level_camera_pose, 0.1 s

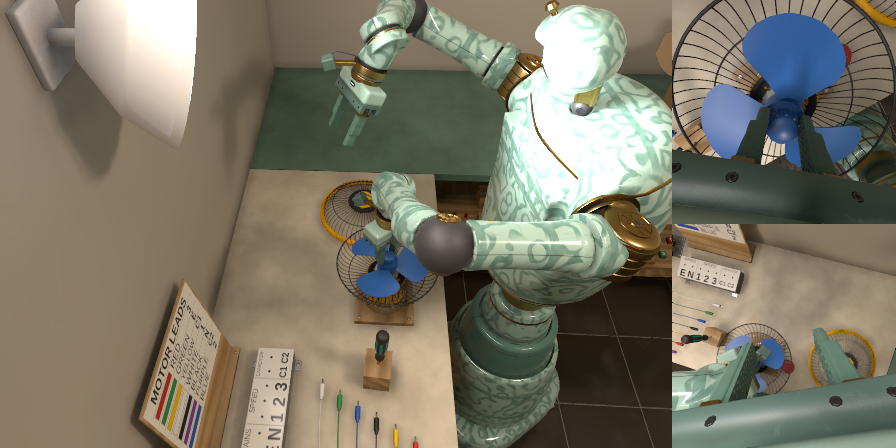R 0 688 866, -39 91 -18, -42 0 91, 60. L 101 975 764, -1 100 0, 80 1 60, 30. Base. Camera 1964, -1 75 66, 100 2 0
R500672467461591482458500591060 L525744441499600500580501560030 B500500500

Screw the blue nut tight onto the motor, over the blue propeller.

R500672466 L525744441499600500581501559050
